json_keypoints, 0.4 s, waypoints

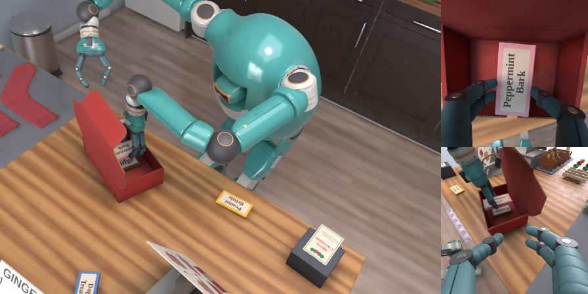R 523 -254 190, 32 69 -65, 91 -42 1, 36, tips 0 -27 145, 12 26 146, -12 26 146. L 532 -28 90, 17 -2 -99, -7 -100 1, 53, tips 0 34 145, 12 -35 147, -12 -37 147. Base. Camera 1001 817 1128, -50 -48 -72, -77 63 12
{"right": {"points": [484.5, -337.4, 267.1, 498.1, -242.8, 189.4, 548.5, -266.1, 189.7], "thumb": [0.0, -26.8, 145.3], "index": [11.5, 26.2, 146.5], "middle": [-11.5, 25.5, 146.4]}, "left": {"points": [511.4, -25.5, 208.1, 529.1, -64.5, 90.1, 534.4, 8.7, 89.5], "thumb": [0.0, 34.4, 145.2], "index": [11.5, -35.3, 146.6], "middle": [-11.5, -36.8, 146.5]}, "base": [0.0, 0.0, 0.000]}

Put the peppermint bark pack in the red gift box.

{"right": {"points": [484.3, -337.4, 267.3, 497.7, -242.7, 189.7, 548.4, -266.0, 190.0], "thumb": [0.0, -27.0, 145.3], "index": [11.5, 26.5, 146.4], "middle": [-11.5, 25.7, 146.4]}, "left": {"points": [530.8, -26.6, 164.5, 544.4, -58.1, 45.7, 548.6, 0.7, 45.3], "thumb": [0.0, 23.8, 143.3], "index": [11.5, -22.0, 144.5], "middle": [-11.5, -32.8, 146.1]}}
